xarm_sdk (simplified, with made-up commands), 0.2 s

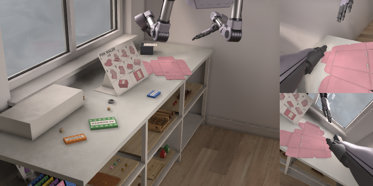R 335 -172 985, -1 0 -100, 71 70 -1, 29, tips 56 104 74, 30 143 97, 5 153 102, -20 145 97, -44 120 88. L 454 226 986, 1 0 -100, -57 82 -1, 30, tips 56 -103 74, 30 -143 97, 5 -153 102, -20 -144 97, -44 -119 89. Base. Camera -2170 1066 1793, 88 -25 -41, -27 -96 1
right.set_servo_cartesian([334.8, -172.1, 984.8, -179.7, -0.1, 134.7])
right.set_gripper_position(256)
right.move_thumb(55.6, 104.2, 73.9)
right.move_index(30.3, 143.1, 97.1)
right.move_middle(5.0, 152.9, 102.4)
right.move_ring(-20.1, 145.0, 97.3)
right.move_little(-43.8, 120.0, 88.2)
left.set_servo_cartesian([453.7, 225.6, 986.1, -179.6, 0.2, -145.3])
left.set_gripper_position(263)
left.move_thumb(56.0, -103.5, 74.3)
left.move_index(30.3, -143.2, 97.0)
left.move_middle(5.0, -153.2, 102.3)
left.move_ring(-20.1, -144.2, 97.2)
left.move_little(-43.6, -119.3, 88.9)
base.move(0.0, 0.0, 0.0)

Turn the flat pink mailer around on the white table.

right.set_servo_cartesian([334.8, -172.7, 985.0, -179.9, -0.2, 134.7])
right.move_thumb(55.5, 104.0, 74.1)
right.move_index(30.1, 142.8, 97.1)
right.move_ring(-20.3, 144.5, 98.0)
right.move_little(-44.0, 121.7, 85.7)
left.set_servo_cartesian([453.7, 224.9, 985.7, -179.8, 0.2, -145.3])
left.set_gripper_position(258)
left.move_index(30.1, -142.8, 97.1)
left.move_middle(5.0, -153.0, 102.3)
left.move_ring(-19.8, -144.2, 97.9)
left.move_little(-44.5, -121.7, 85.6)
base.move(15.2, -51.8, 7.5)
